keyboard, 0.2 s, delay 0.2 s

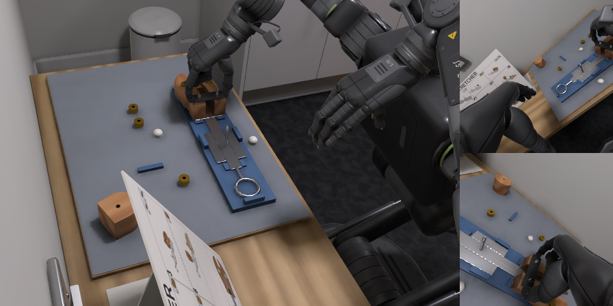R 10 637 819, 1 100 -3, -93 0 -37, 42, tips 15 7 125, 15 82 126, 6 45 63, -10 43 56, -22 42 51. L 238 509 597, 0 100 0, 95 0 30, 96, tips 15 12 123, 21 -106 124, 4 -106 125, -13 -107 122, -28 -104 102. Camera 718, 6 70 71, 100 -9 0

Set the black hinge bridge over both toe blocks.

R> z2 thumb 0 -6 0 index 0 6 0
